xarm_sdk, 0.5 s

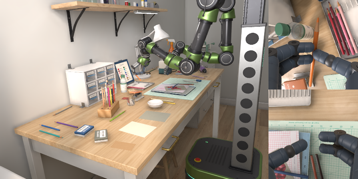R 461 -43 817, 38 18 -91, 12 -98 -15, 17, tips 0 -18 129, 12 17 130, -12 16 130. L 594 183 860, 51 29 -81, -39 -76 -52, 0, tips 0 8 129, 12 -7 131, -12 -7 131. Base. Camera -187 1455 1188, 51 -81 -28, -86 -51 -6
right.set_servo_cartesian([460.8, -42.6, 817.2, -170.9, -23.3, 3.2])
right.set_gripper_position(116)
right.move_thumb(0.0, -17.8, 128.8)
right.move_index(11.5, 16.7, 130.1)
right.move_middle(-11.5, 16.3, 130.4)
left.set_servo_cartesian([593.8, 183.4, 859.7, -147.6, -15.8, -36.8])
left.set_gripper_position(0)
left.move_thumb(0.0, 8.0, 129.2)
left.move_index(11.5, -7.1, 130.9)
left.move_middle(-11.5, -7.1, 130.7)
base.move(0.0, 0.0, 0.0)

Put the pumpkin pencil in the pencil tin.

right.set_servo_cartesian([460.8, -42.7, 817.2, -170.9, -23.4, 3.2])
right.set_gripper_position(117)
right.move_thumb(0.0, -18.0, 128.9)
right.move_index(11.5, 15.8, 129.4)
right.move_middle(-11.5, 15.5, 129.7)
left.set_servo_cartesian([644.7, 114.3, 819.2, -159.1, -2.4, -2.5])
left.move_thumb(0.0, -6.2, 118.9)
left.move_index(11.5, 5.6, 122.9)
left.move_middle(-11.5, 5.6, 122.7)
base.move(-0.2, 0.2, 0.0)
